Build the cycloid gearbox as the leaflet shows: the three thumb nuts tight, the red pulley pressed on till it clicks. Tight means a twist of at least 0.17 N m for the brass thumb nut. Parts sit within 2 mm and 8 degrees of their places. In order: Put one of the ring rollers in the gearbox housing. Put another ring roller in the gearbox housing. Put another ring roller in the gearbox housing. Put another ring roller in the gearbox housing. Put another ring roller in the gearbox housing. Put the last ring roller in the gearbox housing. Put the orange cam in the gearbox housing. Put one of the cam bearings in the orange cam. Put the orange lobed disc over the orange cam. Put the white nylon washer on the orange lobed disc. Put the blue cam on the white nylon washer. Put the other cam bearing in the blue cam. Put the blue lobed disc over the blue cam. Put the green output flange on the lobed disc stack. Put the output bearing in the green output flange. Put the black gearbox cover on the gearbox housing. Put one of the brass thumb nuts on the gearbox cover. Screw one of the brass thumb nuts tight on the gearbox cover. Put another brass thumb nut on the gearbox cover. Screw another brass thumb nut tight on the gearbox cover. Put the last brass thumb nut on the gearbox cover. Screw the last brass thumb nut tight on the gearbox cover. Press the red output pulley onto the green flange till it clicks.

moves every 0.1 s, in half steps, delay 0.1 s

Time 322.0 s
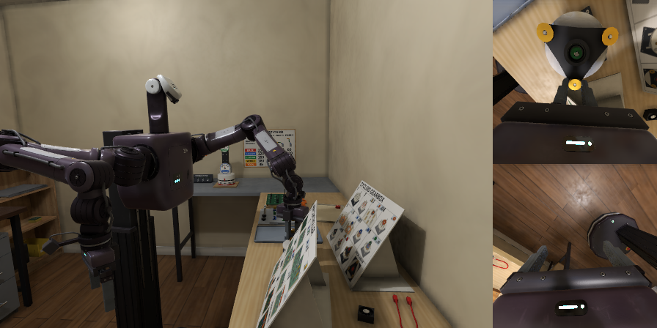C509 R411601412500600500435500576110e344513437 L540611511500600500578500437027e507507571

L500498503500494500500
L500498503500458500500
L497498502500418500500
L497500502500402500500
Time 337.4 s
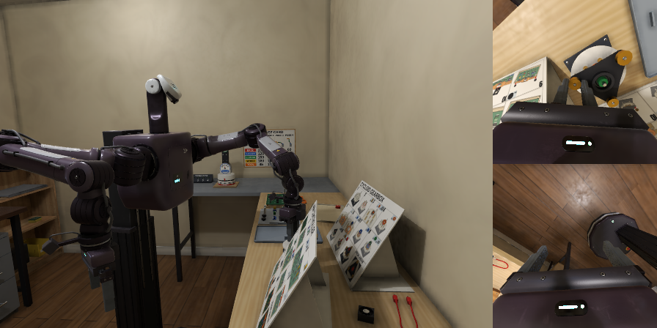C509 R411601412500600500435500576110e344513437 L540611511500600500574500567024e510516574

L500500503499600498500e491472487
L500500503502602499500
L500500503502602499500
L500500503499600498500e495488493
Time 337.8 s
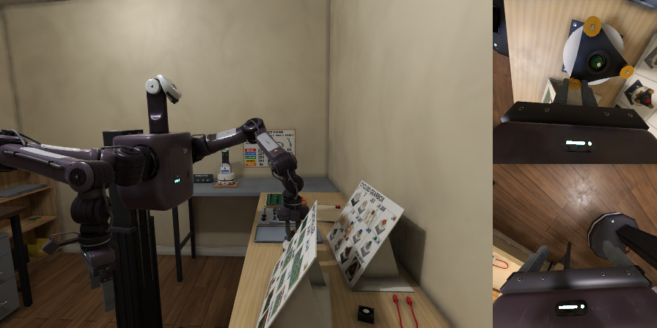C509 R411601412500600500435500576110e344513437 L540611511500600500600500496024e508510572

L500500503499592498515e498496497
L500498503499558498507
hold
hold
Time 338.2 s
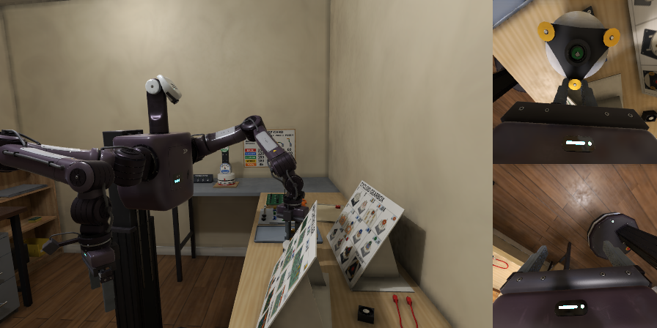C509 R411601412500600500435500576110e344513437 L540611511500600500578500438024e508508571

L500498503500494500500
L498498501500458500500
L498500501500418500500
L500500503500402500500
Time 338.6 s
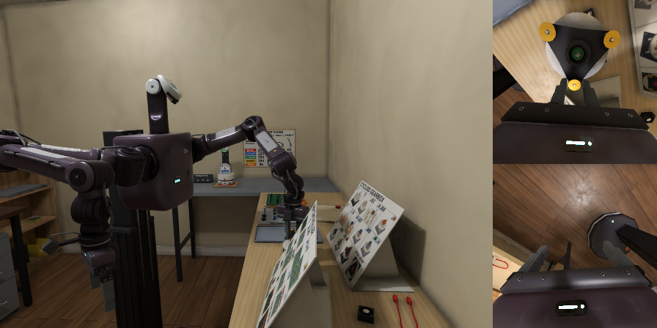C509 R411601412500600500435500576110e344513437 L540611511500600500585500448031e508509572

L500498503500400500500
L497498502500400500500
L497500502500398500500e506524505
L500500503500398500500
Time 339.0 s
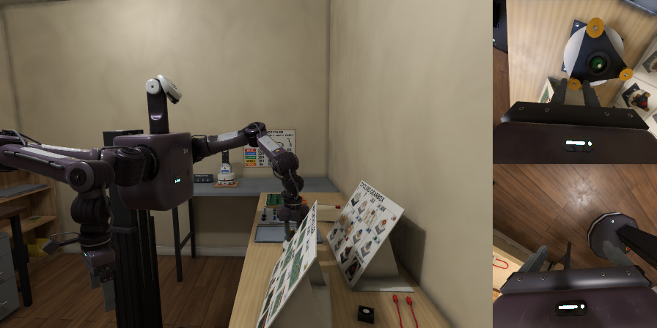C509 R411601412500600500435500576110e344513437 L540611511500600500598500521031e510516574

L498498501500400500500e502512499
L498500501500400500500e499502496
L498498501500406500469
L498498504498442501500
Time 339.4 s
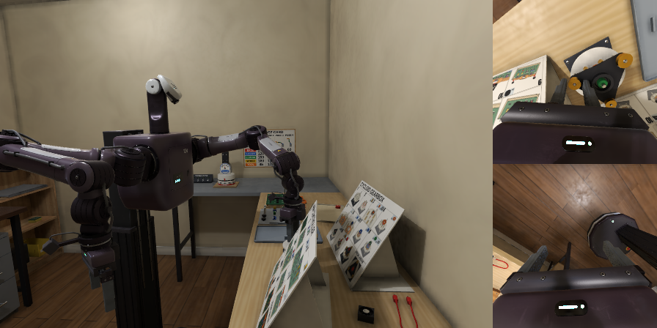C509 R411601412500600500435500576110e344513437 L540611511500600500555500584031e511518575

L498500504498480501500
hold
hold
L500498503
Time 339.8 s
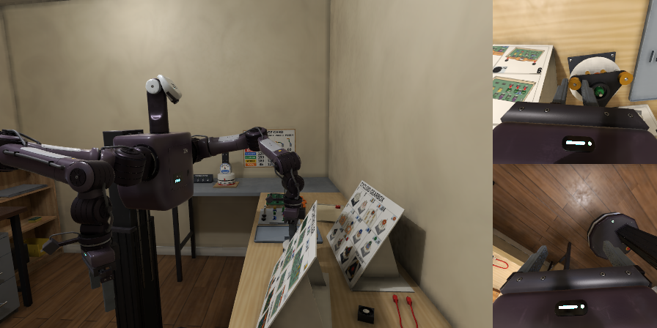C509 R411601412500600500435500576110e344513437 L540611511500600500531501595024e511520576

L500498503502508499500
L500498503500542497500
L500498503499580498500
L500498503500598500500e494474487
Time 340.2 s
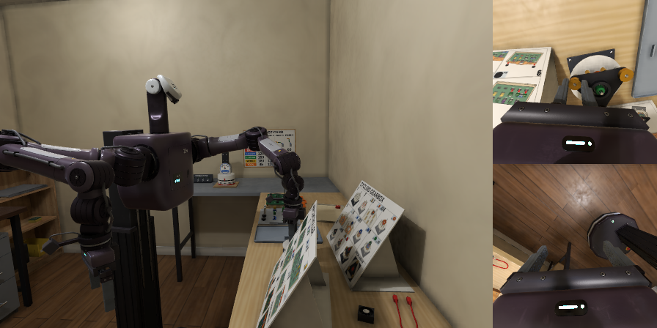C509 R411601412500600500435500576110e344513437 L540611511500600500544500590024e511519575

L500498503500602500500
L500498503500602500500
L500498503500602500500e491474484
L500498503499600498500
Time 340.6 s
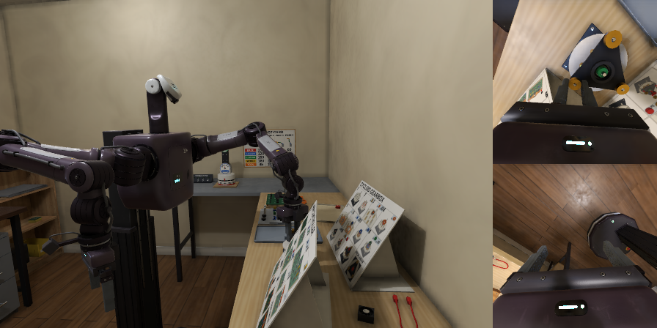C509 R411601412500600500435500576110e344513437 L540611511500600500594500534024e510514574

L500498503499600498500
L500498503500600497500
L500498503500594497515e494488487
L500498503502558499507
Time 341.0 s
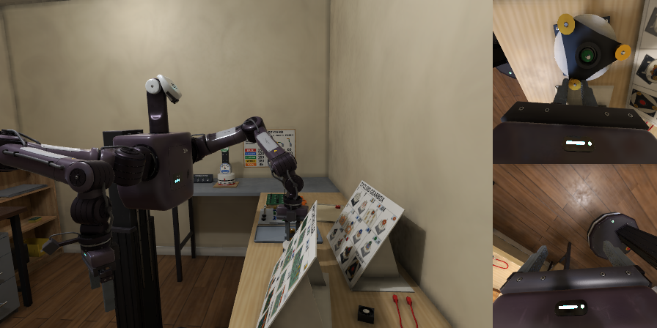C509 R411601412500600500435500576110e344513437 L540611511500600499591500459024e508509572

L500498503500520500500
hold
hold
hold
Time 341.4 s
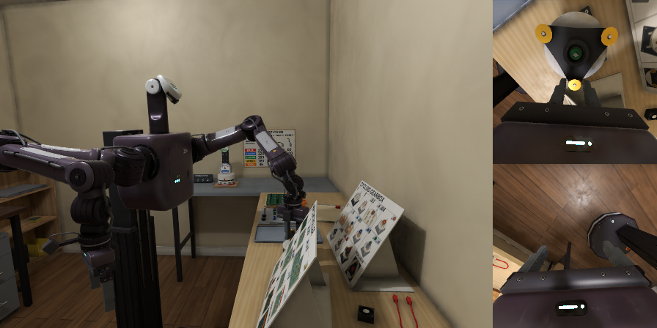C509 R411601412500600500435500576110e344513437 L540611511500600500577500437039e508508571

hold
hold
L500498503500494500500
L500500503500458500500
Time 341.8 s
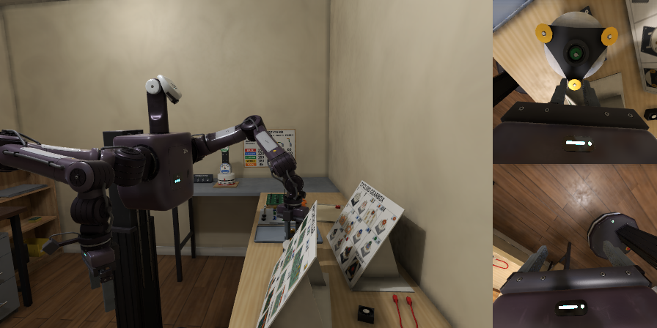C509 R411601412500600500435500576110e344513437 L540611511500600500578500437031e508508571

L500500503500418500500
L498500504500402500500
L500498503500400500500
L498498501500400500500e507524503
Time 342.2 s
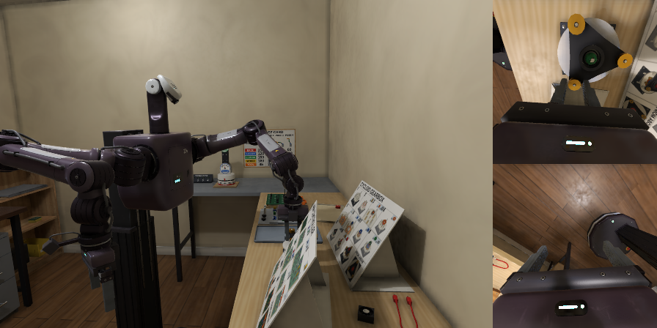C509 R411601412500600500435500576110e344513437 L540611511500600500600500493031e509513573

L498498501500398500500
L497500502500398500500
L498500504500400500500e503518505
L500498503500400500500e499500496
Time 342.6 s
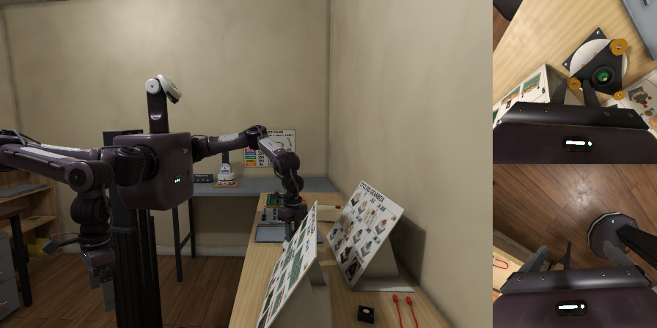C509 R411601412500600500435500576110e344513437 L540611511500600500576500565031e511518575

L500498503500406500469
L498500501500442500500
L497500502500480500500
L498498501
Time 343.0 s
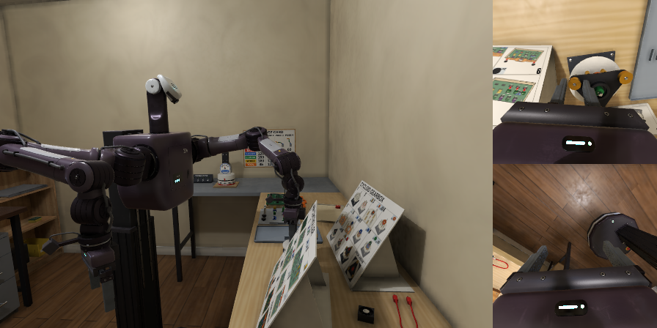C509 R411601412500600500435500576110e344513437 L540612511500600500532500595031e511520575

hold
hold
L500498503500508500500
L500498503500544500500
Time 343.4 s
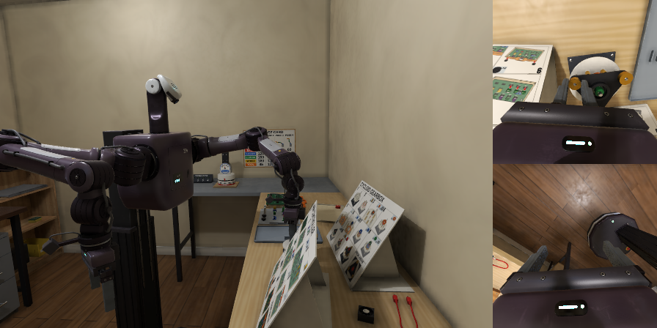C509 R411601412500600500435500576110e344513437 L540611511500600500532500595024e511520575

L500498503499580498500e495478493
L500498503499598498500
L500498503500602500500
L500498503500600500500e492476486
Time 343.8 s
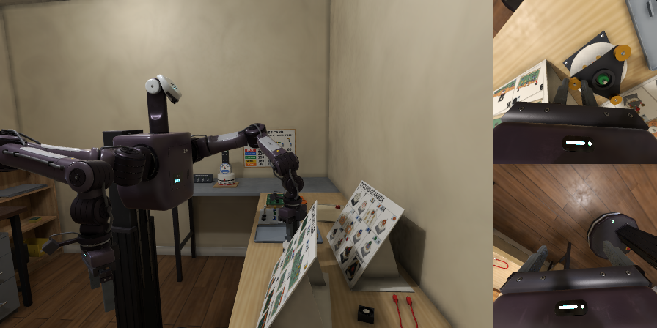C509 R411601412500600500435500576110e344513437 L540611511500600500580500559024e510516575

L500498503500600500500
L500498503500600500500
L500498503499602498514e488470484
L500498503499602498507e493482490
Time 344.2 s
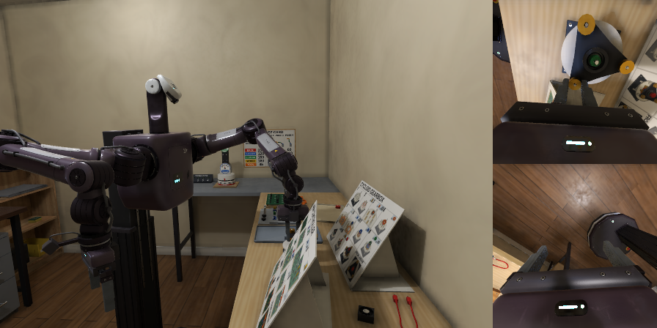C509 R411601412500600500435500576110e344513437 L540611511500600500599500487024e509511572

L500498503502594499500
L500498503502556499500
L500498503499520498500
hold
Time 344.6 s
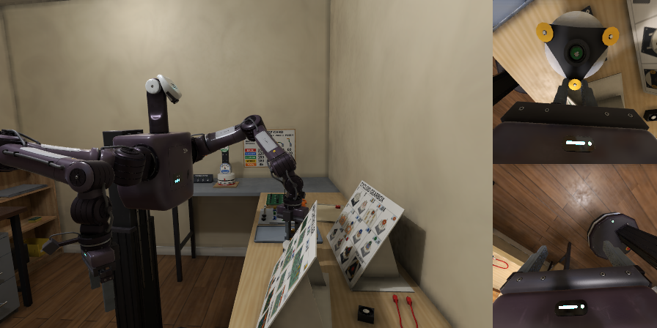C509 R411601412500600500435500576110e344513437 L540612511500600500578500437024e507508571

hold
hold
hold
L498498501500456500500
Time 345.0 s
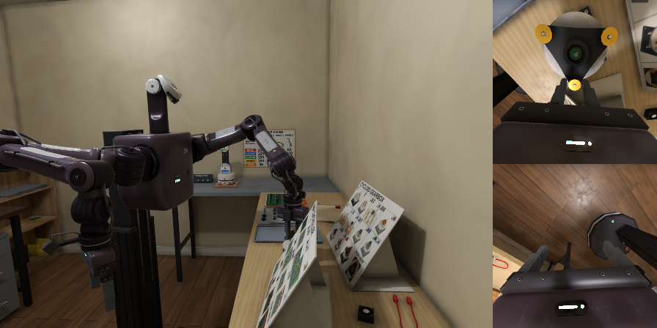C509 R411601412500600500435500576110e344513437 L540611511500600499577499437031e507507571

L500498503500414500500
L498500504501400502500
L500500503500398500500
L500500503500400500500e506524505
